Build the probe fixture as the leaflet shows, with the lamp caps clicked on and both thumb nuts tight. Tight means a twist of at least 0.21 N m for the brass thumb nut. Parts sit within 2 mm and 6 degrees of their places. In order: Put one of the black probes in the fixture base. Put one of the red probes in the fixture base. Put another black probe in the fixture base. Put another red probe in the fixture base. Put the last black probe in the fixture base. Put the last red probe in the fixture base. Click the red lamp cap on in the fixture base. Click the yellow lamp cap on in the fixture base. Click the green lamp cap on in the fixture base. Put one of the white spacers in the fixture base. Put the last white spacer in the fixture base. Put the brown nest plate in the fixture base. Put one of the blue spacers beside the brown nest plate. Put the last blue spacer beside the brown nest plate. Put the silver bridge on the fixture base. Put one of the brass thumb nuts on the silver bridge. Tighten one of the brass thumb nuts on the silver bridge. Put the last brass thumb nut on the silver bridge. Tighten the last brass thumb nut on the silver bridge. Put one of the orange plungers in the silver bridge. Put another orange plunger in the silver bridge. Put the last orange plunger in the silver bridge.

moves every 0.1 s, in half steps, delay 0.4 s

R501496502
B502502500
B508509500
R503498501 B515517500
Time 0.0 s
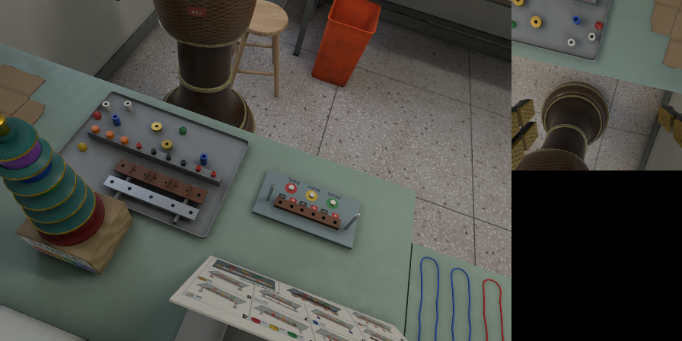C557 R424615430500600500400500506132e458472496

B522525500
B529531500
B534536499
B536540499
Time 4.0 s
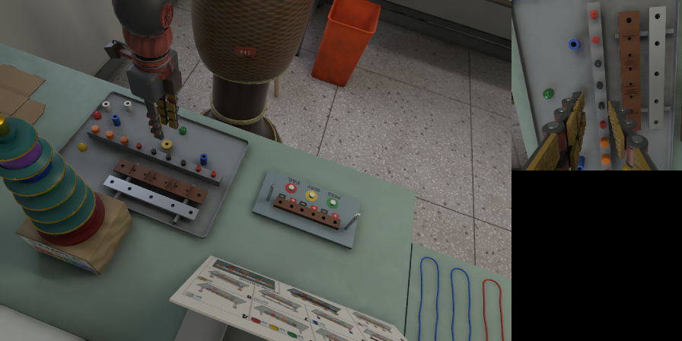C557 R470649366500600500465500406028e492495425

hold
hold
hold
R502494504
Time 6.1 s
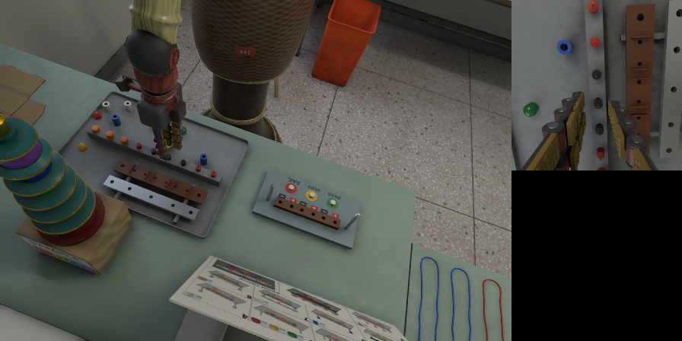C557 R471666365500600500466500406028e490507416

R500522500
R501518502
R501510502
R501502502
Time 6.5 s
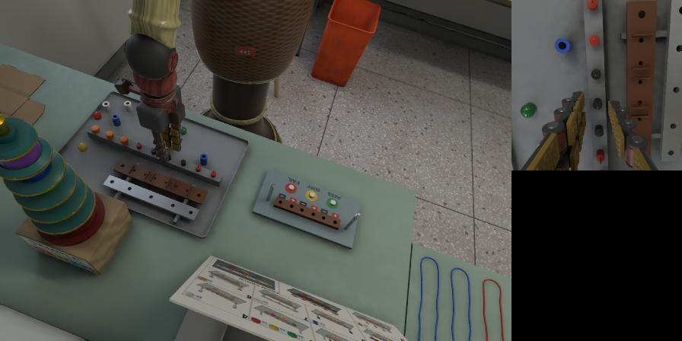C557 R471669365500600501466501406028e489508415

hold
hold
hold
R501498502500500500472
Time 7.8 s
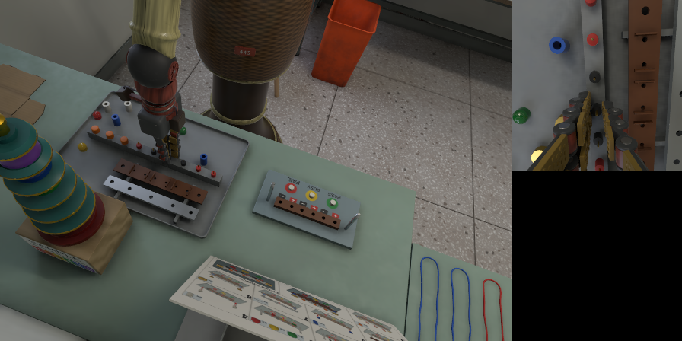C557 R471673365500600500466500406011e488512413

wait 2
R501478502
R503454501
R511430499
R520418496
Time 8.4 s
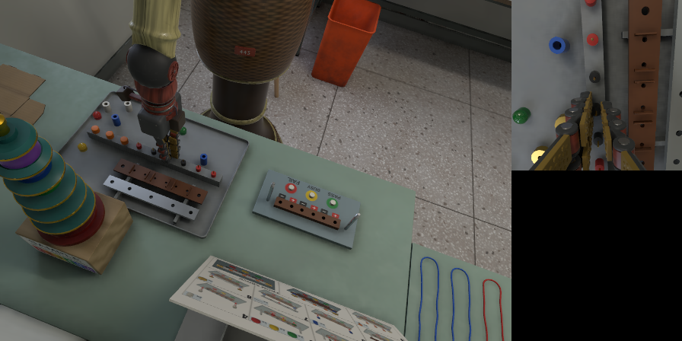C557 R471673365500600500466500406009e488512413

R541416487
R563424478
R580440471502498499500
R589452467
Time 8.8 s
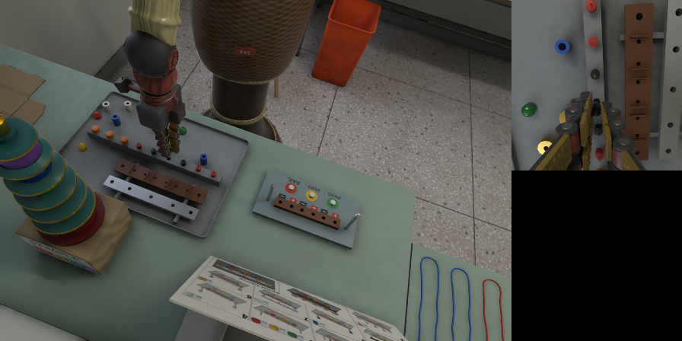C557 R472665365500600500466500406009e490506417

R595466466
R598472466
R598480466
R598484466499498498500
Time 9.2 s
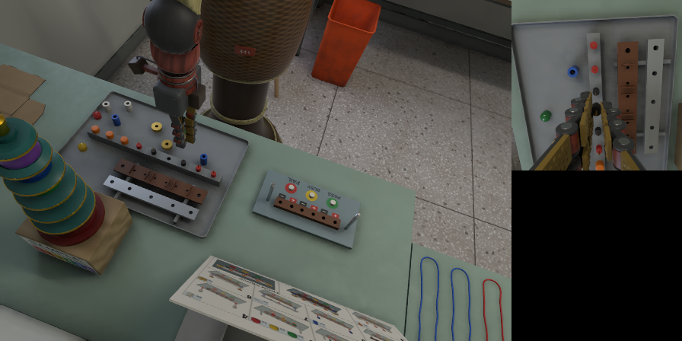C557 R484649360499600500466500406009e499496422

R599490466
R599492466
R598496464
R597500465
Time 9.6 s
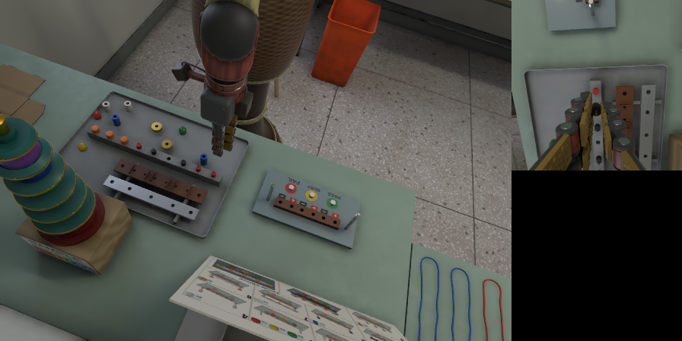C557 R505643352499600501467500406009e511494420

R595510466
R591518468499498498500
R578534472
R559548480
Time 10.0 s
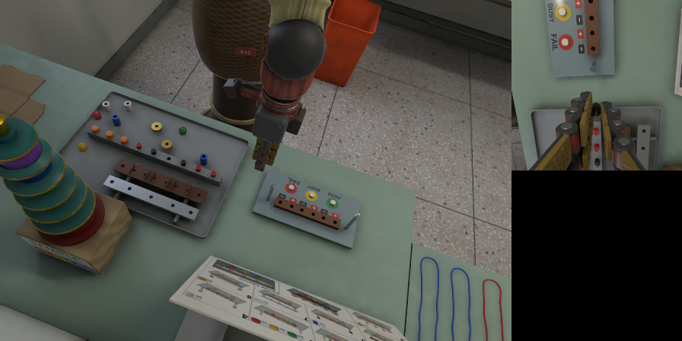C557 R529642342499600501467501405009e525498416

R535562488
R512568498
R499558503
R496538502497500499500
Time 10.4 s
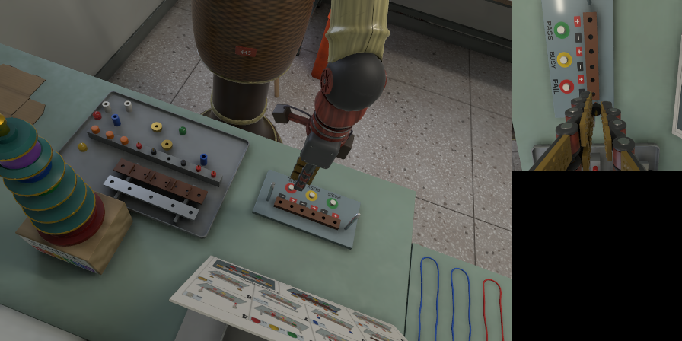C557 R547646336499600501468501405009e533505411

R497516504
R498504505
hold
hold
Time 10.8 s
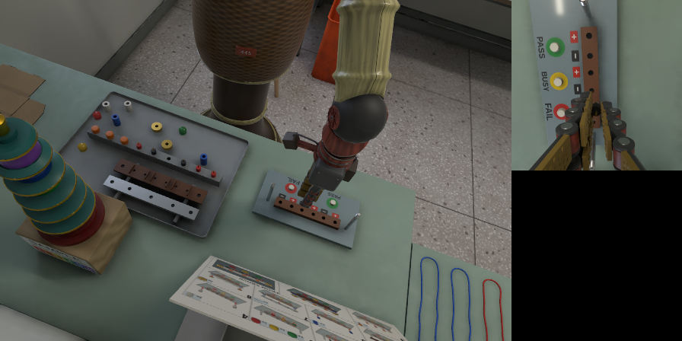C557 R552660334500600501468501405009e537515405

hold
hold
R496496502
R494496501
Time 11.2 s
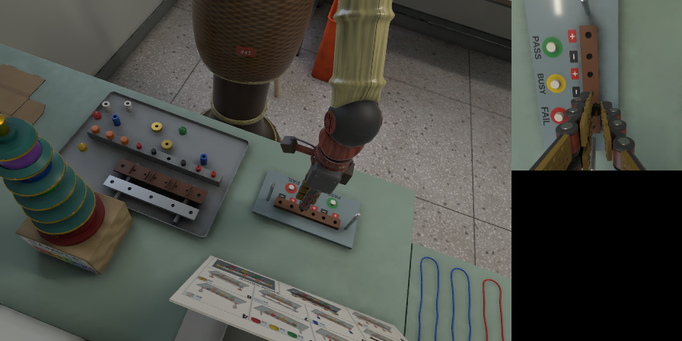C557 R552663334500600500468500405009e537516405

hold
hold
hold
R500498504
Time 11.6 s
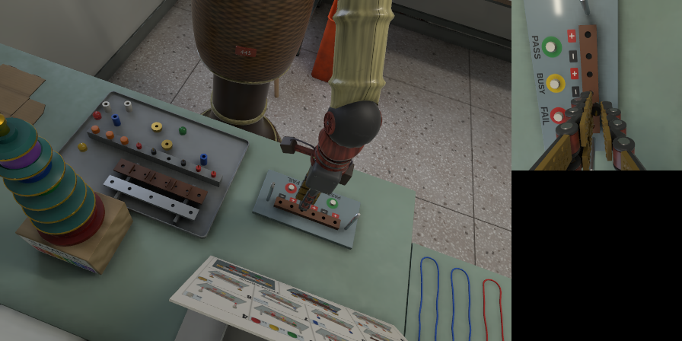C557 R551663334500600500468500405009e537517404

R501502506
R503506505
R503506505
R503506505
R503506505
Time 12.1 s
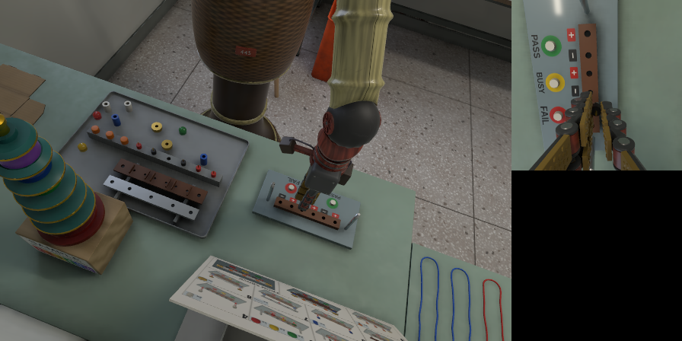C557 R551663334500600500468500405009e537517404

R503506505
R503506505
R501508506
R501508506
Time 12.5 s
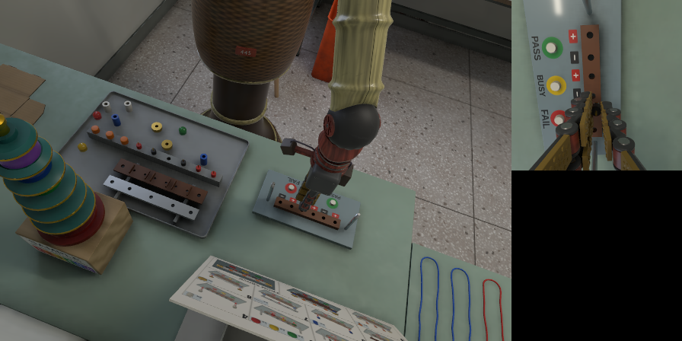C557 R552666335500600500468500405009e537518404

R500506504
R499506503
R499508503
R499506503
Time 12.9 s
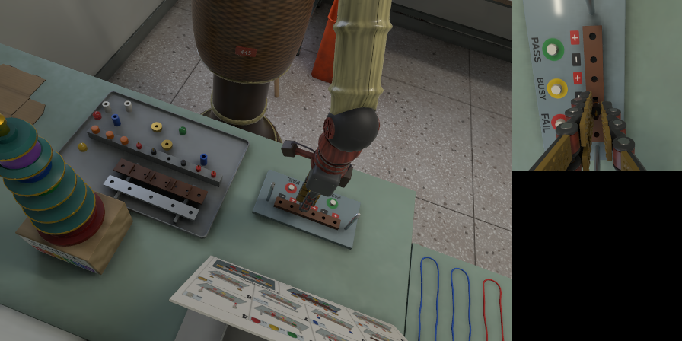C557 R553668335500600500468500405009e538519404

R499504503
R498502501
hold
R498500501
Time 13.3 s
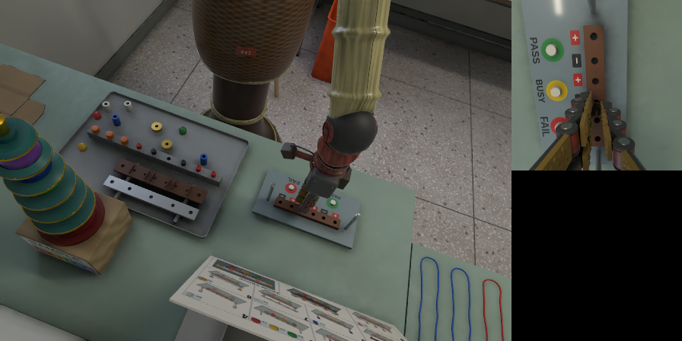C557 R553670336500600501468500405009e538521403

R499500503
R499500503
R499500503
R497502504
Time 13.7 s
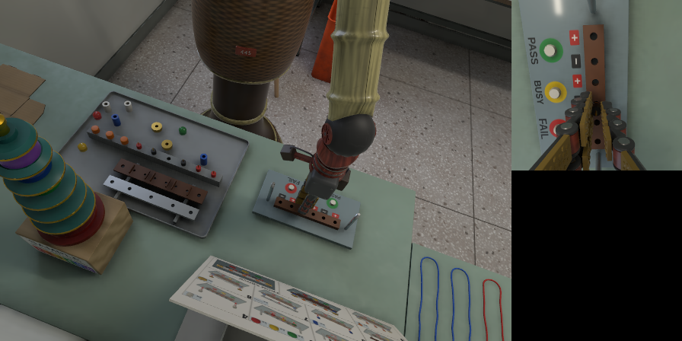C557 R553671335500600500468500405009e539522402

R496502502
R496504502
R499504503
R499502503
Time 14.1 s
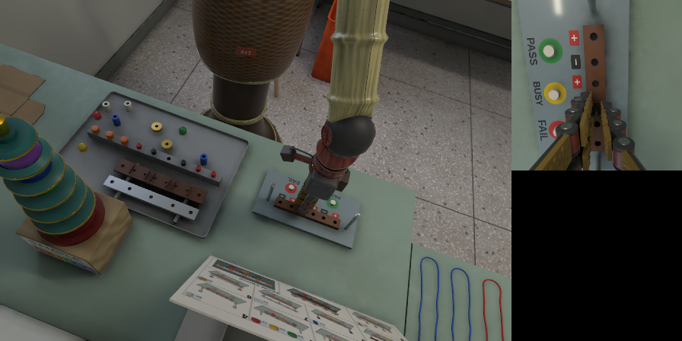C557 R554673336500600500468500405009e539522402

hold
hold
R497498504500500500519
hold
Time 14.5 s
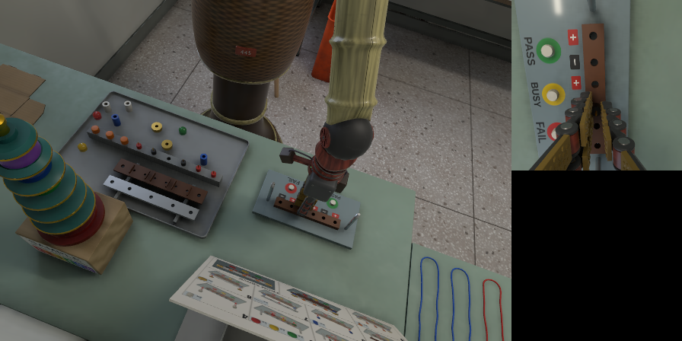C557 R553674335500600500468500405009e539524402

hold
hold
hold
hold
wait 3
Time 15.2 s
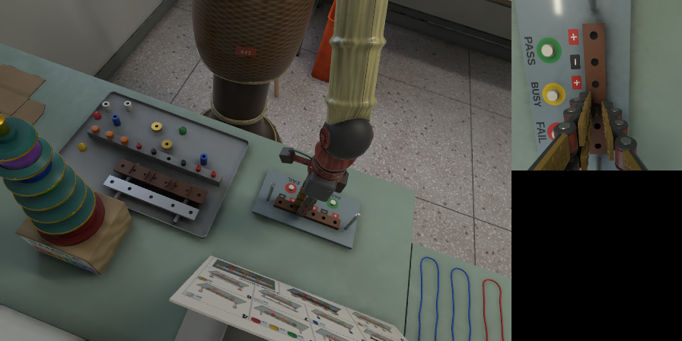C557 R553674336500600501468500405015e539524402

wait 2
R498494501
R498490501
R499474503
R499454503
R498430501
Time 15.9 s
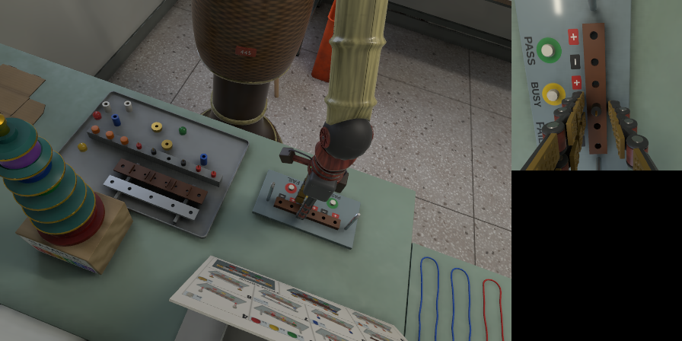C557 R553674336500600500468500405029e539524402

R496416502
R489410506
R477418508
R456436514
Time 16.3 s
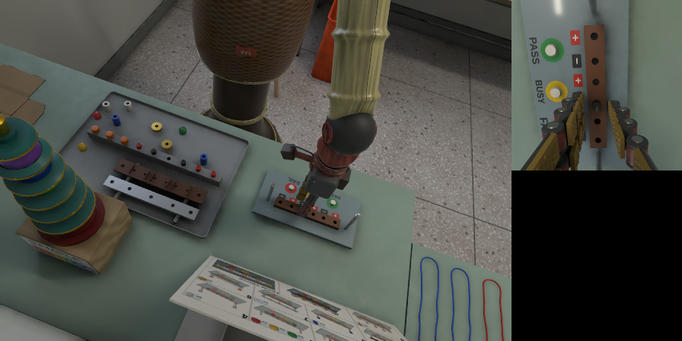C557 R553669336500600500468500405029e538520403

R433456522
R414476530502502499500
R404490533
R401502534500502500500
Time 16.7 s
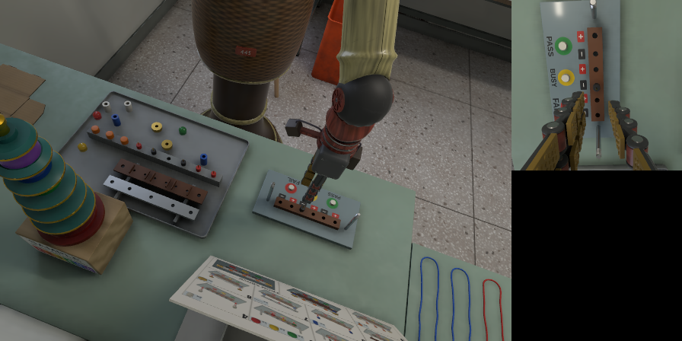C557 R551652336500600500469500405029e536508410

R403510535
R405518534
R405524534501502502500
R407532533
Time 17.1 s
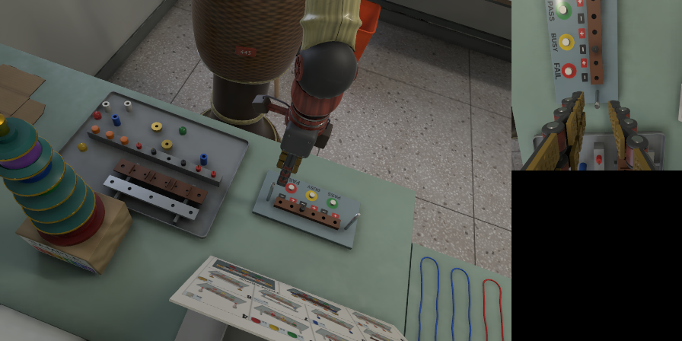C557 R534646342501600500468500405029e526500415

R414542530
R436552525
R457556516
R478548509
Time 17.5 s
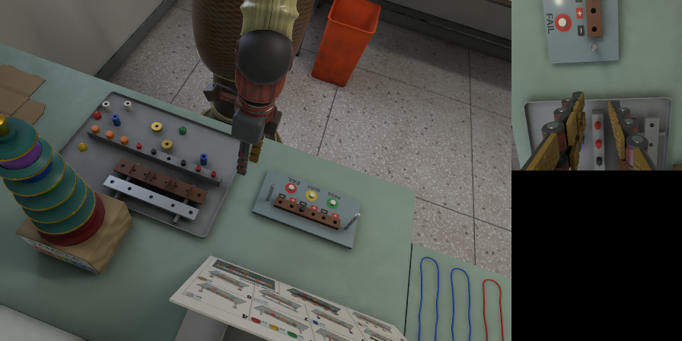C557 R514650350501600500467500406029e515499416

R493534504
R501514502
hold
hold
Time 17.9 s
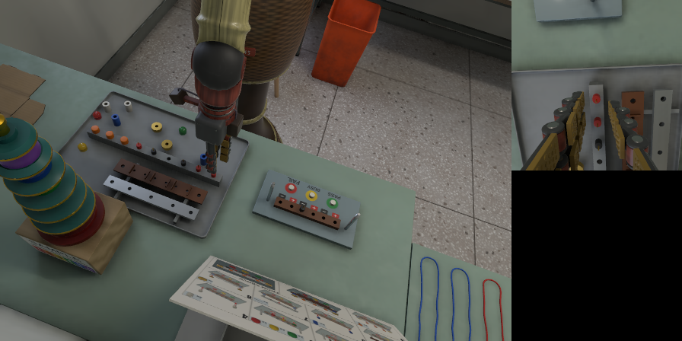C557 R498663355501600501466501406029e506507412

hold
hold
hold
hold
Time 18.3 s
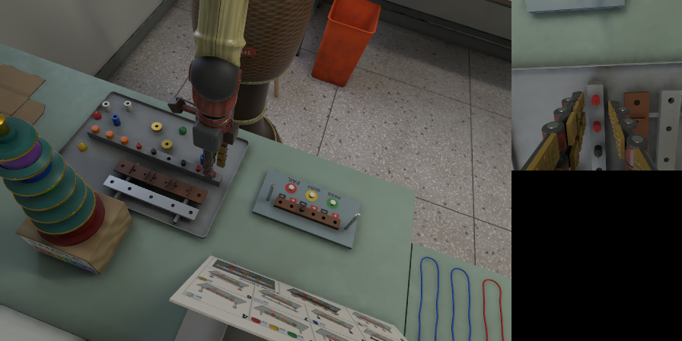C557 R498666355500600500466500406029e506509411

R501496502
hold
hold
R499498503
R501506502500502500500
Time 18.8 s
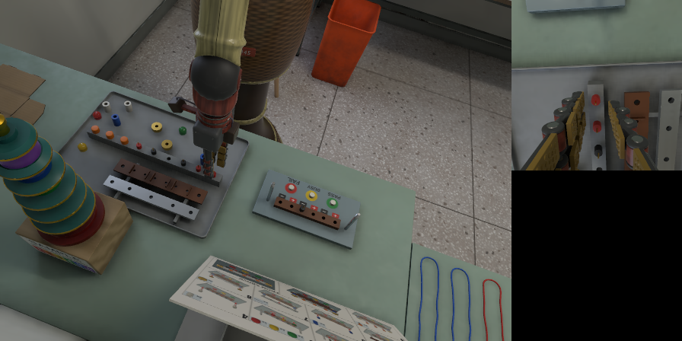C557 R498666355500600500466500406029e506509411

R504514503
R504520503
R501522502
R499520503
R498512501
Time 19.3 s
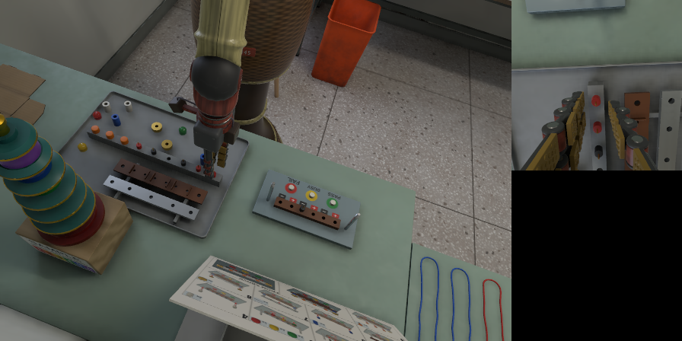C557 R499667355500600500466500406029e506509411

R499504503
hold
hold
hold
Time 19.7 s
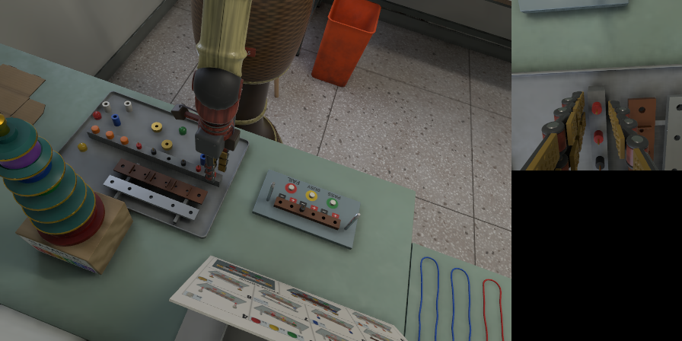C557 R499672355500600501466501406029e506513408

R499496503500500500472
hold
hold
hold
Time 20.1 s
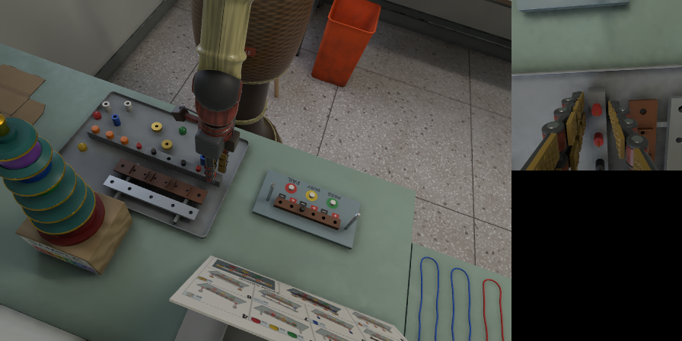C557 R499673355500600501466500406029e506513408

hold
hold
hold
hold
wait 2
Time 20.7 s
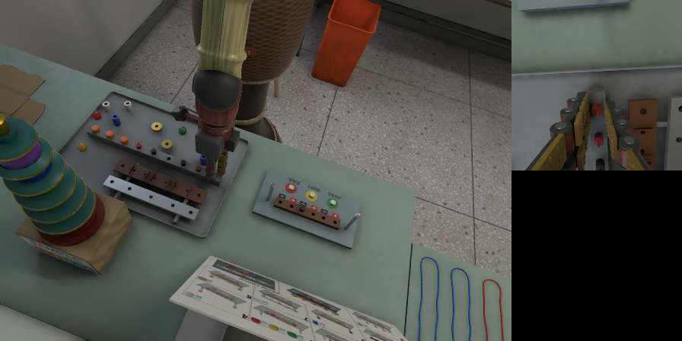C557 R499673355500600501466500406011e506513408

hold
hold
R500478500
R500456500
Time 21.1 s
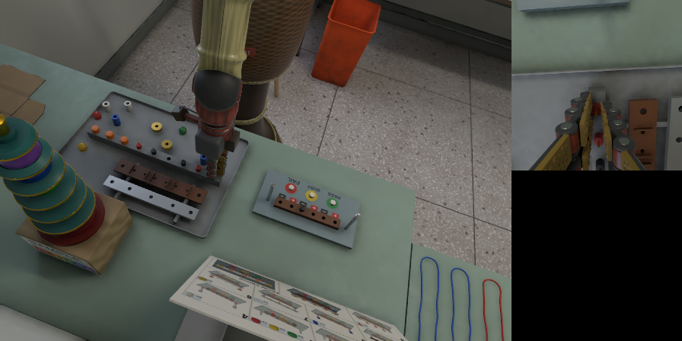C557 R499673355500600501466500406010e506513408

R504430500498496501500
R512414498500494500500
R529410491502492499500
R546416485502490499500
R567430476500488500500
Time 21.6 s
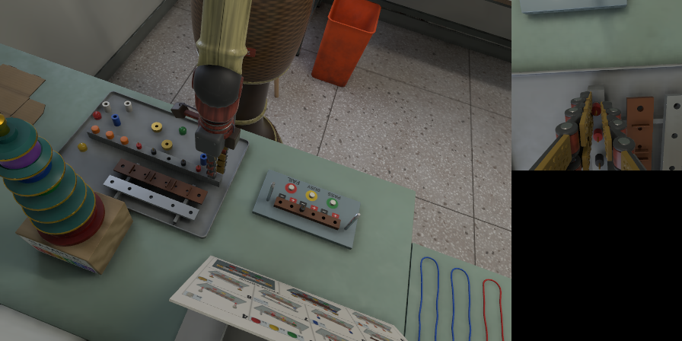C557 R499669355500600500466500406010e507510410

R583446472500488500500
R592462469502488499500
R595478470501486497500
R596488467499486498500
